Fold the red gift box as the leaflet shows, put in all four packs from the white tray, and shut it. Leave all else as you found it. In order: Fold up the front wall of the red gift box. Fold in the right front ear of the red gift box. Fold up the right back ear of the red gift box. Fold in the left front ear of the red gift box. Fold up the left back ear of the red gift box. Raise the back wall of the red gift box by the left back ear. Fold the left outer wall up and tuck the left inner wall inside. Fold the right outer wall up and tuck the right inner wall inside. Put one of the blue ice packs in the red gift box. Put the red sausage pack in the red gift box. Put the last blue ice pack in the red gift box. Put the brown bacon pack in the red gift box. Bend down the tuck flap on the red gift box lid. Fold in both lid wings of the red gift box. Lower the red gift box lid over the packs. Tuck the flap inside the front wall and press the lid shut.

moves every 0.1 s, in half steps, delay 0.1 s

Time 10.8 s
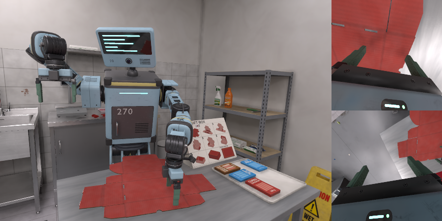C509 R390526442500600500596500529110e339469500 L511615427499600505520505402110e520544499

hold
hold
hold
R498500500
R496500498498500498500
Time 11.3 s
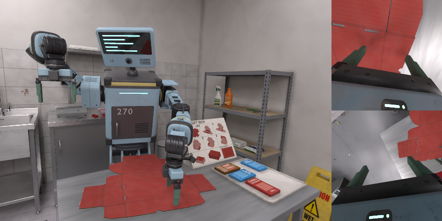C509 R390526442500600500596500529110e339469500 L511615427499600505520505402110e520544499

R492500498498502496500
R488500498496502492500
R484502496494504490500e476508517
R480502493492504488500e471510521
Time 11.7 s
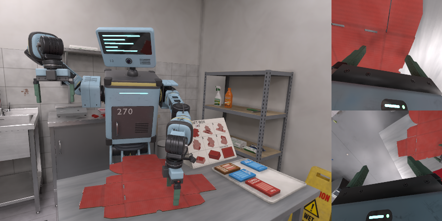C509 R388526441505600497596496528110e335471502 L511615427499600505520505402110e520544499

R478502493492504484500e465516523
R476504493490504482500e459522527 L500500500
R476506493489504480500e457528529
R478508493489504478500e455534529
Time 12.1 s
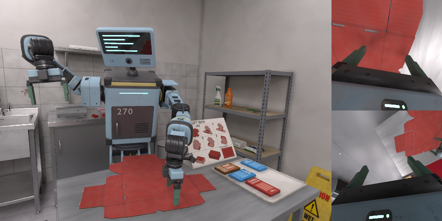C509 R384527440516598491596487526110e329474506 L511615427499600505520505402110e520544499

R480510491489504474500e451542529
R486510492487502472500e451548529
R492514492485502470500e451556527
R502516492485500468500e453564525
